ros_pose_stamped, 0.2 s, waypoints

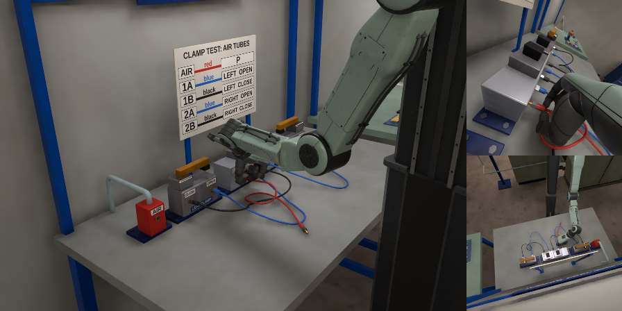R 5 -598 47, 4 -17 -98, -98 -19 0, 3, tips 22 40 128, 24 70 131, 8 54 76, -13 51 67. Base. Camera 777 468 689, -52 -77 -38, -82 57 -2
pose: {position: {x: 0.0049, y: -0.5982, z: 0.0472}, orientation: {x: 0.770, y: -0.632, z: 0.069, w: 0.054}}
gripper: {position: 0.0026}
thumb: {thumb_x: 0.0218, thumb_y: 0.0401, thumb_z: 0.1280}
index: {index_x: 0.0245, index_y: 0.0696, index_z: 0.1306}
middle: {middle_x: 0.0084, middle_y: 0.0540, middle_z: 0.0756}
ring: {ring_x: -0.0134, ring_y: 0.0515, ring_z: 0.0670}
base: {forward: 0.0000, left: 0.0000, turn_left: 0.000}

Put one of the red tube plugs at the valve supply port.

pose: {position: {x: 0.0033, y: -0.5933, z: 0.0461}, orientation: {x: 0.770, y: -0.632, z: 0.068, w: 0.055}}
gripper: {position: 0.0027}
thumb: {thumb_x: 0.0216, thumb_y: 0.0410, thumb_z: 0.1276}
index: {index_x: 0.0243, index_y: 0.0707, index_z: 0.1305}
middle: {middle_x: 0.0084, middle_y: 0.0535, middle_z: 0.0771}
ring: {ring_x: -0.0134, ring_y: 0.0510, ring_z: 0.0680}
base: {forward: 0.0001, left: 0.0000, turn_left: 0.000}
